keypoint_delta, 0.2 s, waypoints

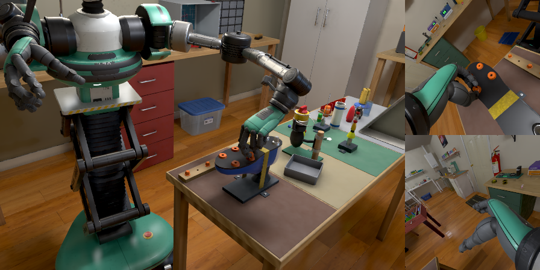R -254 205 557, 81 54 -25, -26 -6 -96, 96, tips 15 -12 123, 21 106 124, 4 106 125, -13 107 122, -28 104 102. L 161 444 764, 0 100 1, 89 0 46, 12, tips 15 -32 123, 24 -58 124, 6 -61 124, -10 -41 62, -22 -40 56. Base. Camera 614, 2 46 89, 100 -5 0

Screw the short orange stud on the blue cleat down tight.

R500500500 L499499502495501510506501483t500501500i500499500m500499500r500500500l500500500 B500500500
